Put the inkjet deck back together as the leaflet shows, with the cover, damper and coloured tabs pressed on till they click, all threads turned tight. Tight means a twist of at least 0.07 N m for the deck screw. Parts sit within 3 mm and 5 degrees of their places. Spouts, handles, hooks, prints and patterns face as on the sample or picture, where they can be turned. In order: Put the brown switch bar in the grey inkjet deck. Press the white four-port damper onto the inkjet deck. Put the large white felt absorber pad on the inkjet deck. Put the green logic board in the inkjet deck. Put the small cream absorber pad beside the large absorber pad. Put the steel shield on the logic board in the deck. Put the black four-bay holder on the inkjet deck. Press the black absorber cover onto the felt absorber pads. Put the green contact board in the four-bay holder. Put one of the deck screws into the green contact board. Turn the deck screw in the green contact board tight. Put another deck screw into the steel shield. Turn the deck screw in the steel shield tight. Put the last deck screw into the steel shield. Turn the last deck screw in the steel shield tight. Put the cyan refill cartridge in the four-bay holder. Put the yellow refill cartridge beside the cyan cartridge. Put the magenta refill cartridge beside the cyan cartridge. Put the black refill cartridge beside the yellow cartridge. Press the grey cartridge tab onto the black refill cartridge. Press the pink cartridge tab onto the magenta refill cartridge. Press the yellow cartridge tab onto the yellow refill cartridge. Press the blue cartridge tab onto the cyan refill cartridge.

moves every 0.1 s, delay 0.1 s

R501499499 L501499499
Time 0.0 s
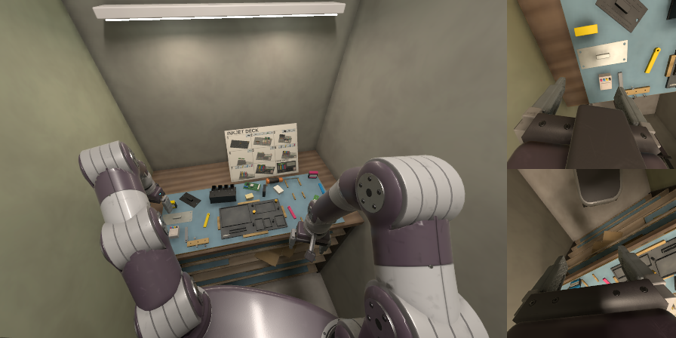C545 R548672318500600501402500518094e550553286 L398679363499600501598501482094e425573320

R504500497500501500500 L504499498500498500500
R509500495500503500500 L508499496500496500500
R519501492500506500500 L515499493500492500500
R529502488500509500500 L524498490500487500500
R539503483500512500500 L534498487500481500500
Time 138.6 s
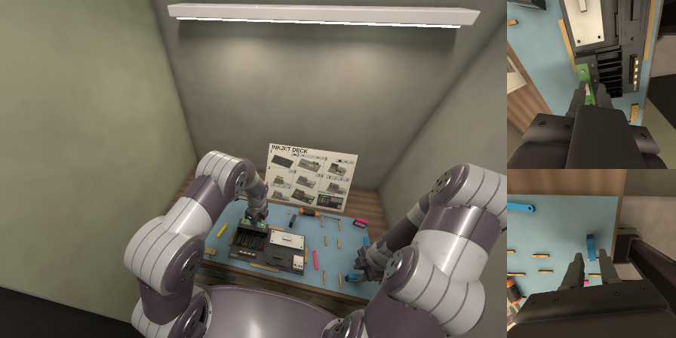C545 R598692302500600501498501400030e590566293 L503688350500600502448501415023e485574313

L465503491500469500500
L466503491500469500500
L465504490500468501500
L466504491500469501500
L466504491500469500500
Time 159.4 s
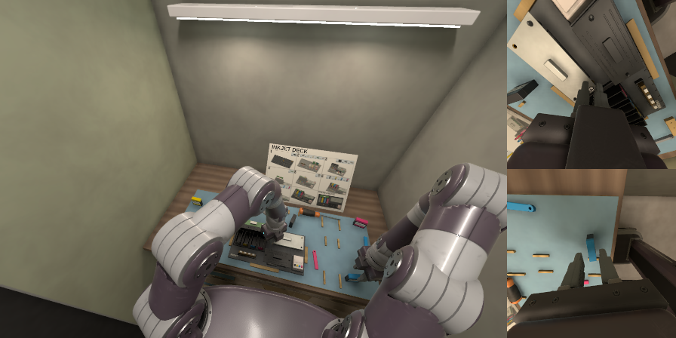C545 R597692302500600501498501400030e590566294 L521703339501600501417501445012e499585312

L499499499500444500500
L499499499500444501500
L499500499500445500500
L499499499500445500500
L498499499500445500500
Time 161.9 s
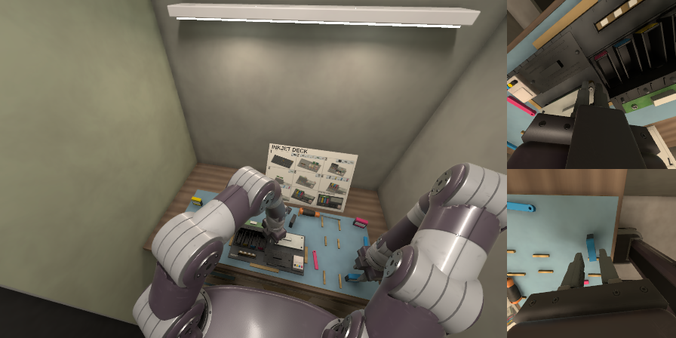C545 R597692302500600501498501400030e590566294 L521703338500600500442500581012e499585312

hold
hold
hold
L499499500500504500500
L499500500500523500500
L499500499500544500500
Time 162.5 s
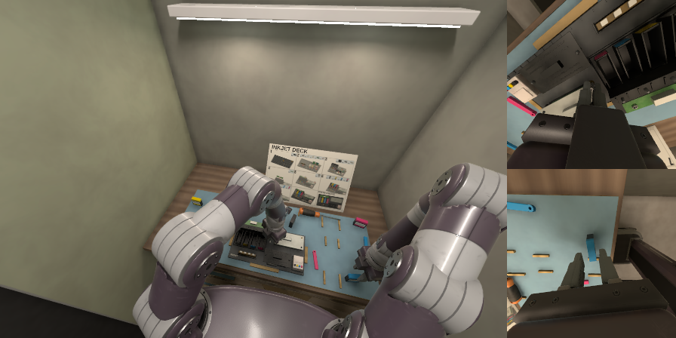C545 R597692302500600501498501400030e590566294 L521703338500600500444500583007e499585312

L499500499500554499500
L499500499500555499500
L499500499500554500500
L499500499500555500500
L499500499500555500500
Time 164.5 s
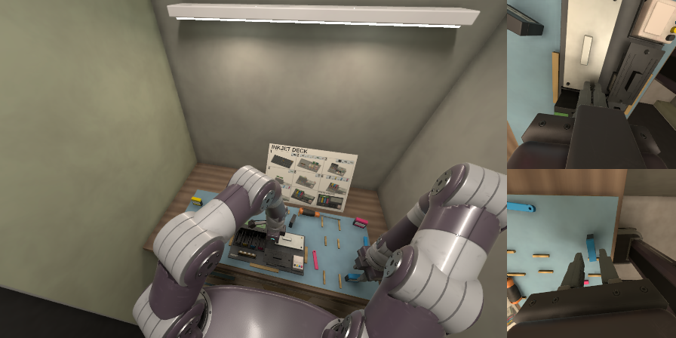C545 R597692302500600501498501400030e590566294 L521703338500600500472500404007e499585312

L499500500500520500500
L499500500500518500500
L499500500500518500500
L499500500500520500500
L498500500500533499500
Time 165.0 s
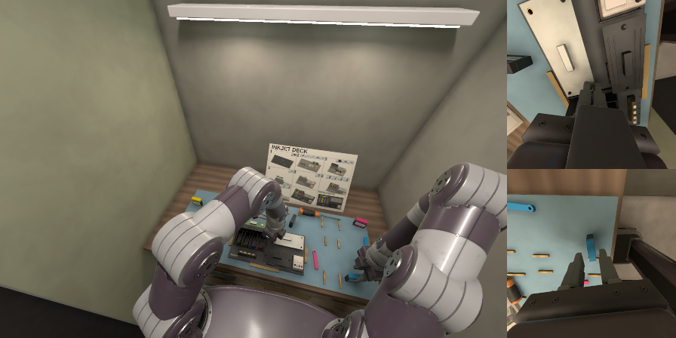C545 R597692302500600501498501400030e590566294 L521704339500600500435500424007e499586312

L499500500500547499500
L499500500501554500500
L499500500501555500500
L499500500500555499500
L499500500500551499500
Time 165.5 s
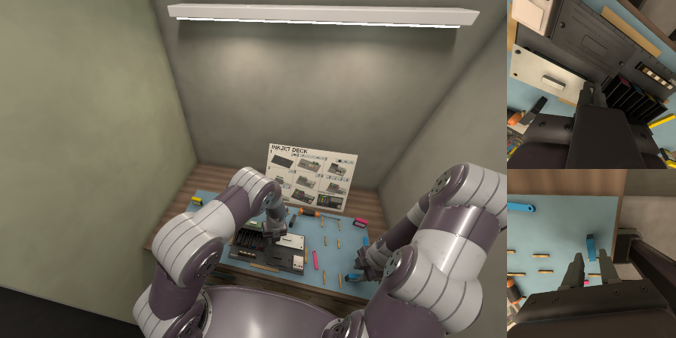C545 R597692302500600501498501400030e590566294 L521704339500600501400500498007e499586312

L499500500500533500500
hold
hold
hold
L499500500500500500510
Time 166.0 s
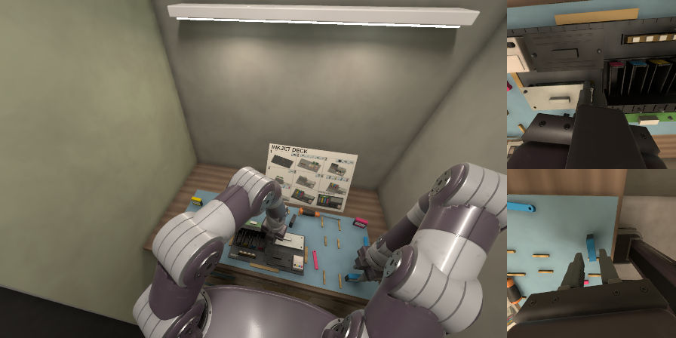C545 R597692302500600501498501400030e590566294 L521704339500600500411500546007e499586312

L499500500500500500505
hold
L499499499
L499499499501487500500
L499498499501465500500
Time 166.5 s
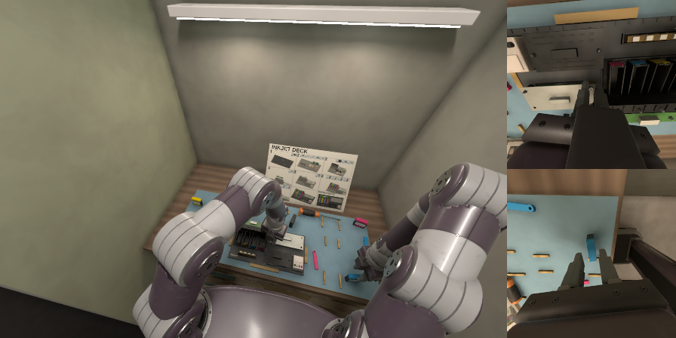C545 R597692302500600501498501400030e590566294 L521704338500600500411500546012e499586312

L499498499500450500500
L499498499500445500500
L499499500500444500500
L499499500501445500500
L499500499501445500500
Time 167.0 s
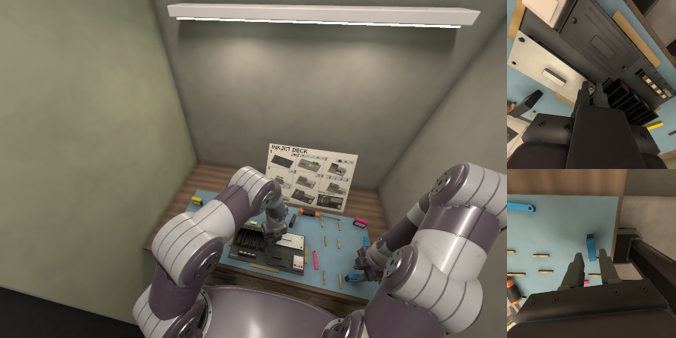C545 R597692302500600501498501400030e590566294 L521703338500600500407500463012e499585312

L499499499500445500500
L499499499500445500500
L499499499500445500500
L499500499500445500500
L498500499500445500500
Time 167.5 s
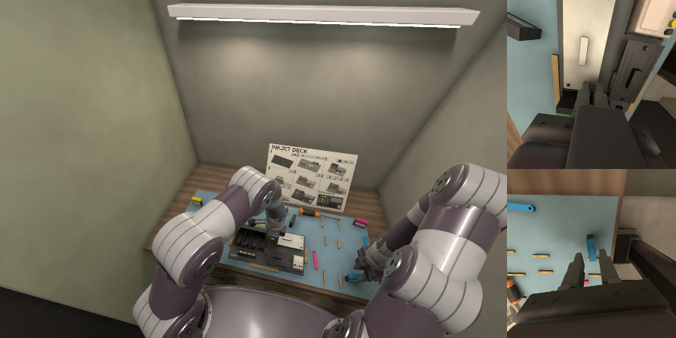C545 R597692302500600501498501400030e590566294 L521703339500600501485501401012e499585312

L499499499500444500500
L499499499500445500500
L499499499500445500500
L499499499500445500500
L499499499500444500500
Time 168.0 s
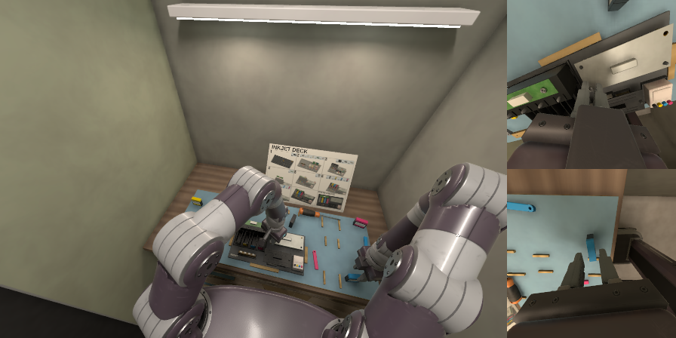C545 R597692302500600501498501400030e590566294 L521703338500600501577500436012e499585312

L499499500500445500500
L499499500500446500500
Re500499500 L499499499500445500500e498502498
L499500499500445500500
L499500499501444500500
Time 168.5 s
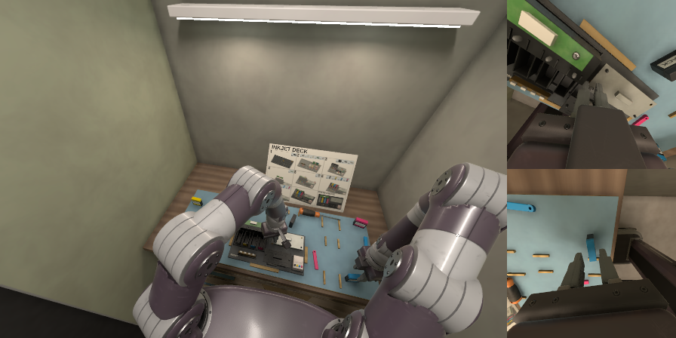C545 R597692302500600501498501400030e590566294 L521703338500600500594500533012e499585312

L499499499501445500500
L499499499500444500500
L499499500500445500500
L499499500500445500500
L499499499500445500500
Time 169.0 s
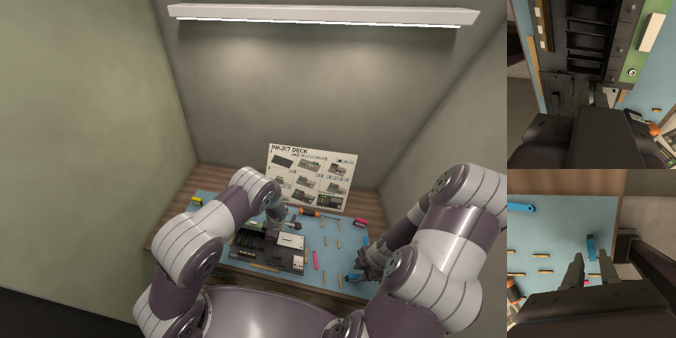C545 R597692302500600501498501400030e590566294 L521703339500600500519500598012e499585312

L499499499501445500500
L499499499501458500500
L499499499500479500500
L499500499500494500500
hold
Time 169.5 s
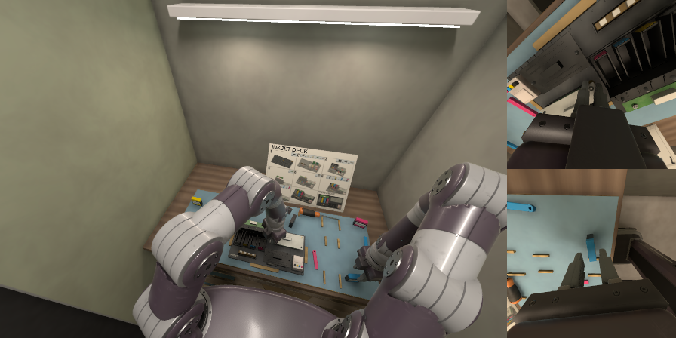C545 R597692302500600501498501400030e590566294 L521703338500600500443500582012e499585312

L499499499500500500488
hold
hold
hold
L499499500500513500500
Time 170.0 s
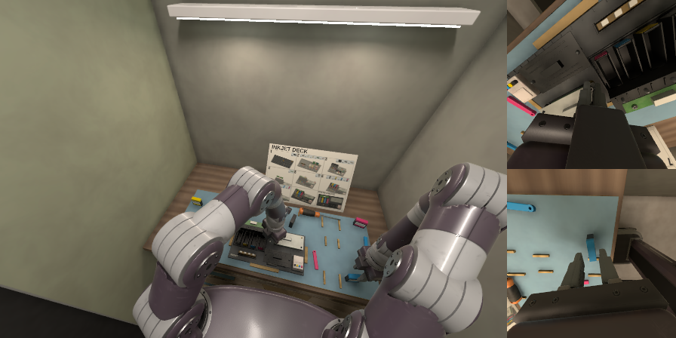C545 R597692302500600501498501400030e590566294 L521703338500600500442500581007e499585312

L499499500500535500500
L499500500500550500500
L499500499500555499500
L499500499500555499500
L499500499500555500500
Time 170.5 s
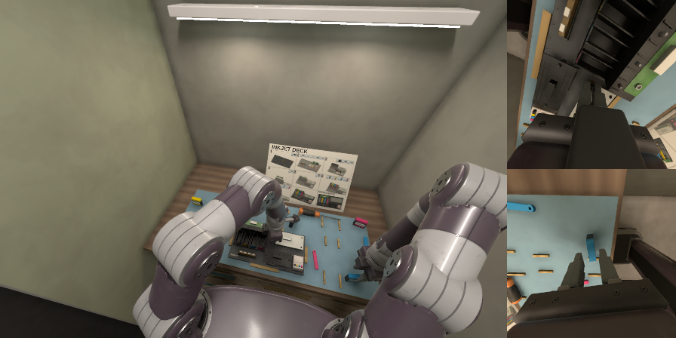C545 R597692302500600501498501400030e591566294 L521703339500600500503500600007e499585312

L499500499500555500500
L499500499500556500500
L499500499499555500500
L499500499499555500500
L499500499500555499500
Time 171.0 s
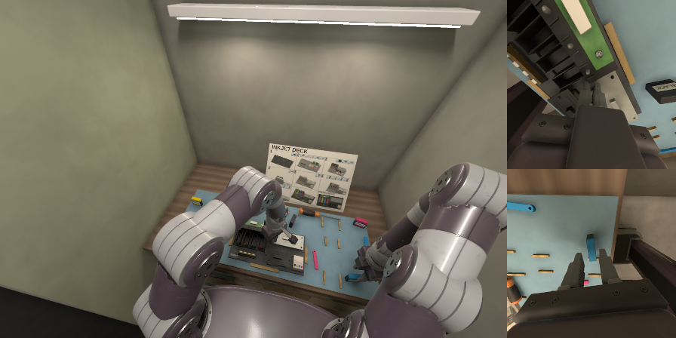C545 R598692302500600501498501400030e591566294 L521703338500600501587500549007e500585312

L499500499500555499500
L499500499500555500500
L499500499500556500500
L499500499500555500500
L499500499500555500500
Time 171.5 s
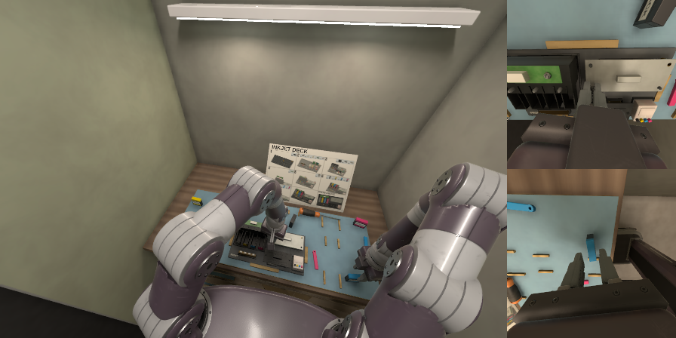C545 R597692302500600501498501400030e591566294 L521703338501600501586500449007e499585312

L499500499500555500500
L499500499500555500500
L499500500500556500500
L499500500500556500500
Re501500500 L499500500500555500500e498502498
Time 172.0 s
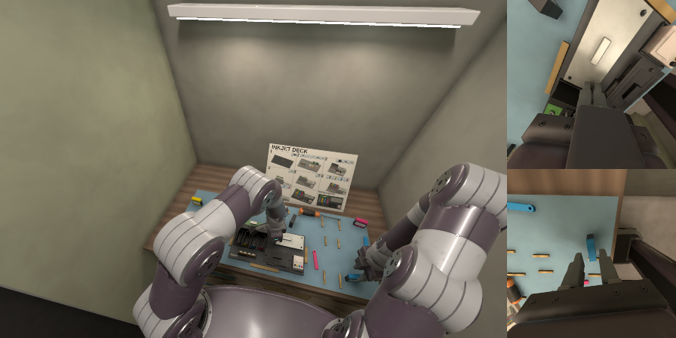C545 R597692302500600501498501400030e591566294 L521704338500600500501500400007e500585312

L499500500500555500500
L499500499500555499500
L499500499500555499500
L499500500500555500500
L499500500500556500500
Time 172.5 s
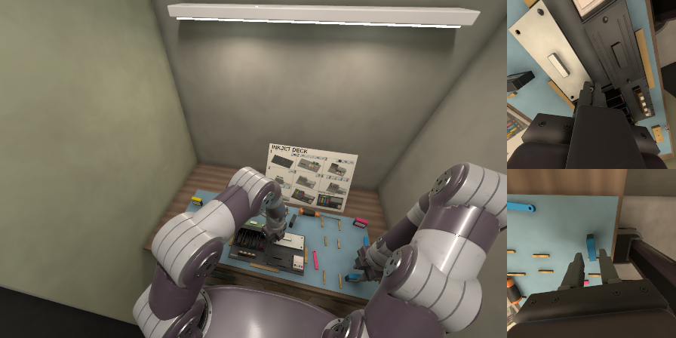C545 R598692302500600501498501400030e591566294 L521704338500600500415500448007e499586312

L499500500500556499500
L499500500500555499500
L499500500500543499500
L499500500500521500500
hold
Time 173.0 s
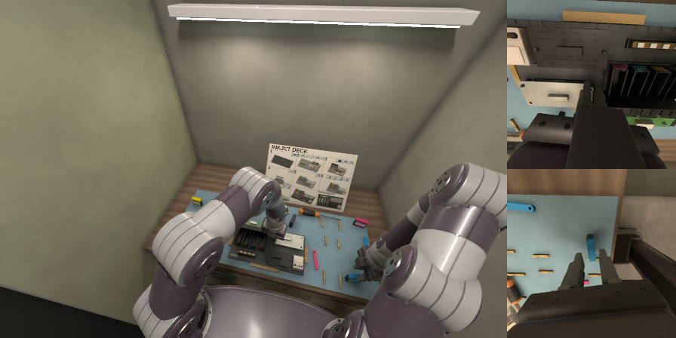C545 R597692302500600501498501400030e591566294 L521704339500600500409500541007e499586312

hold
L499500500500500499510
L499499500500500500505
hold
L499500499
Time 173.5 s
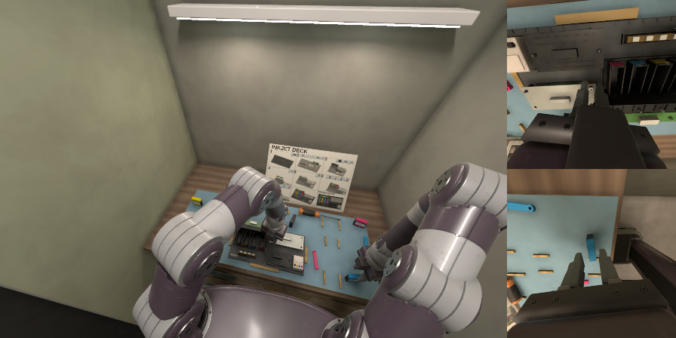C545 R597692302500600501498501400030e591566294 L521704339500600500411500546012e499586312

L499499499501496499500
L499499499501477500500
L499499499500457500500
L499499499500449500500
L499499500500447500500
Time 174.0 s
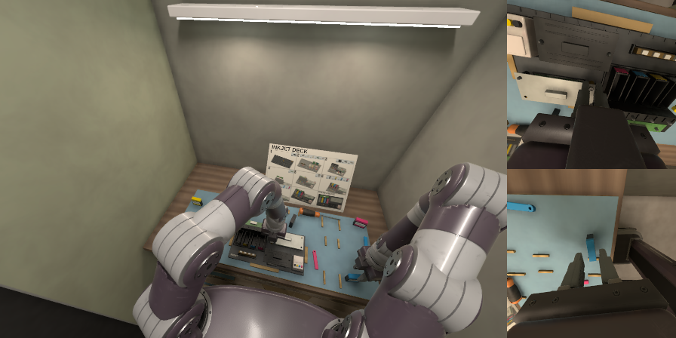C545 R597692302500600501498501400030e591566294 L521704338500600500401500514012e499586312

L499499499500447500500
L499499499500446500500
L499499499500447500500
L498499499500446501500
L498499499500446501500
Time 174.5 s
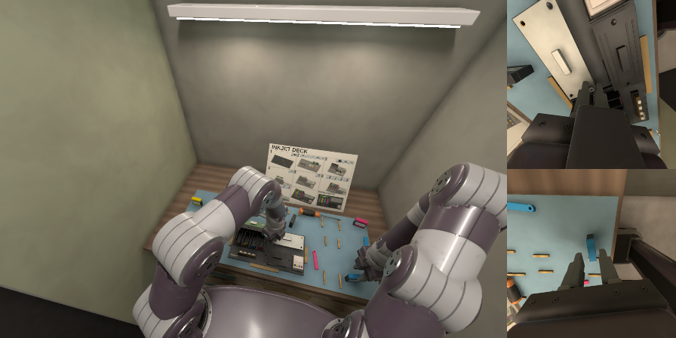C545 R597692302500600501498501400030e591566294 L521704338501600500434501425012e499585312

L499500499500447500500
L499500499501447500500
L499499500500447500500
L499499499500446500500
L499499499500446500500
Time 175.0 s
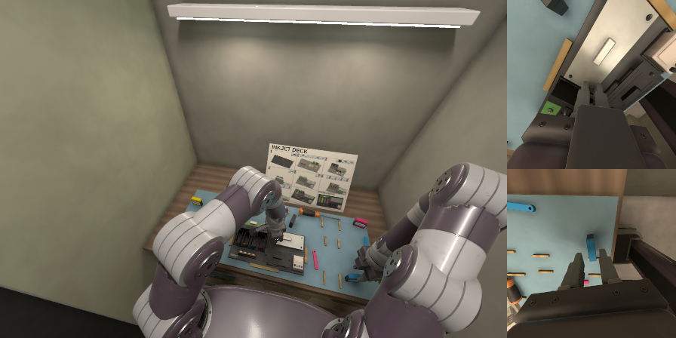C545 R597692302500600501498501400030e591566294 L521704338500600500528500404012e499585312

L499499499500446500500
L499499500500447500500
Re500499500 L499499500500446500500e498503498
L499499499500446500500
L499499499500447500500
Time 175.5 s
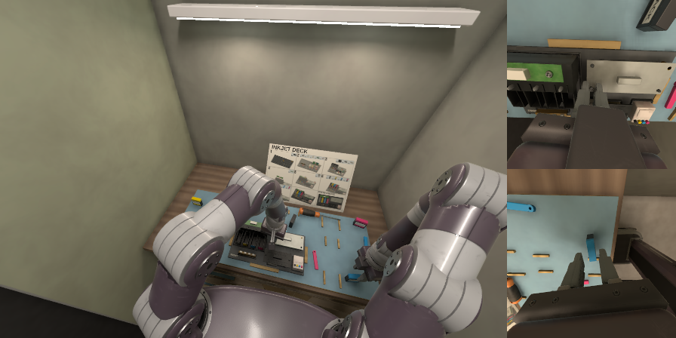C545 R597692302500600501498501400030e590566294 L521703339500600500596500473012e499585312

L499500499500451500500
L499500499500469500500
L499499499500489500500
L499499499
L499499499501500500488
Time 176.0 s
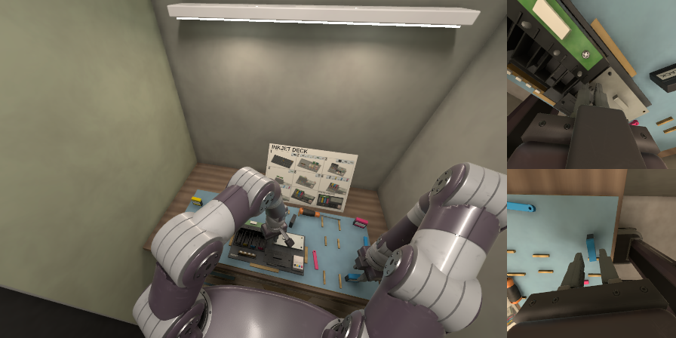C545 R597692302500600501498501400030e590566294 L521703338500600500592500539012e499586312

hold
L499499499500500500500
hold
L499499499500504500500
L499500499500523500500
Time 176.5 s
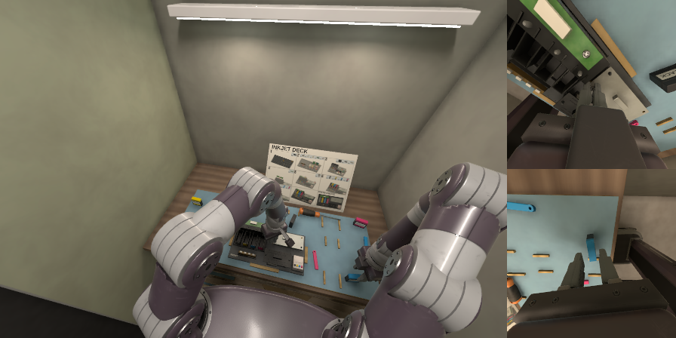C545 R597692302500600501498501400030e591566294 L521703338500600500592500540007e499585312

L499500499500542500500
L499500499500551500500
L499500499500553500500
L499500499499553500500
L499500499499554500500
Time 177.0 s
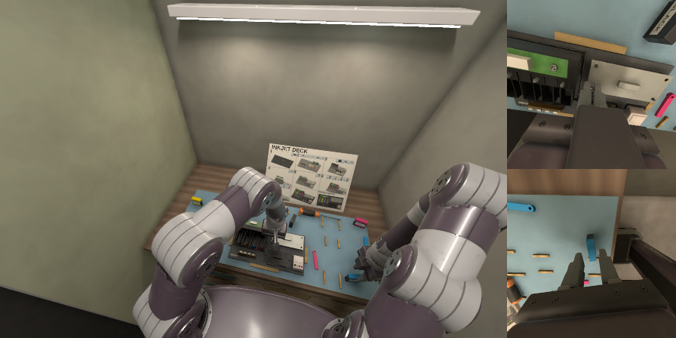C545 R597692302500600501498501400030e591566294 L521703338500600501595500469007e499585312

L499500499500554499500
L499500499500554499500
L499500499500554500500
L498500499500554500500
L498500499500553500500
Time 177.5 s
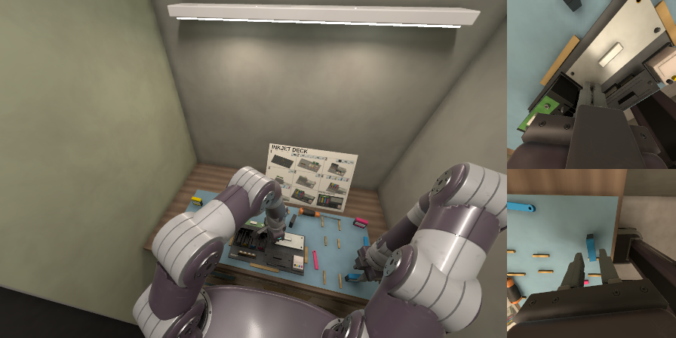C545 R597692302500600501498501400030e591566294 L521703338500600501524501403007e499585312

L498500500500553500500
L498500500499553500500
L499500500500553500500
L499500500500554500500
L499500500500551500500
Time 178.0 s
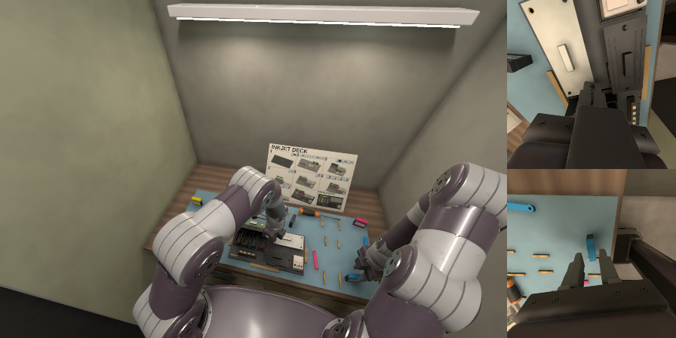C545 R597692302500600501498501400030e590566294 L521704339500600500431500427007e499585312

L499499499500493500500
hold
hold
hold
hold
